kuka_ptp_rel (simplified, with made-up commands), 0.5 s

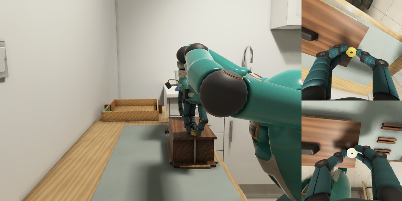R joints 148 79 -92 126 119 -86 157, 391 -166 960, 1 -1 -100, 14 -99 1, 17, tips 0 -19 145, 12 15 146, -12 16 146. L joints 123 59 -58 121 -69 103 -154, 387 86 961, 1 0 -100, -38 92 -1, 17, tips 0 18 145, 12 -15 146, -12 -16 147. Torso joints 344. Base. Camera 512 904 1197, 2 -99 -17, -100 -1 -2

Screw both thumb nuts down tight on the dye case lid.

R: PTP_REL {A1 -0.24, A2 0.13, A3 0.82, A4 -0.01, A5 0.03, A6 -0.50, A7 -3.30}
R: GRIP(22.4)
R: SET_thumb({thumb_x 0.0, thumb_y -17.2, thumb_z 5.5})
R: SET_index({index_x 0.0, index_y 11.4, index_z 3.0})
R: SET_middle({middle_x 0.0, middle_y 11.7, middle_z 3.0})
L: PTP_REL {A1 0.47, A2 0.06, A3 -0.24, A4 0.03, A5 0.37, A6 -0.05, A7 3.46}
L: GRIP(22.4)
L: SET_thumb({thumb_x 0.0, thumb_y 15.7, thumb_z 5.0})
L: SET_index({index_x 0.0, index_y -12.9, index_z 3.8})
L: SET_middle({middle_x 0.0, middle_y -13.9, middle_z 4.2})
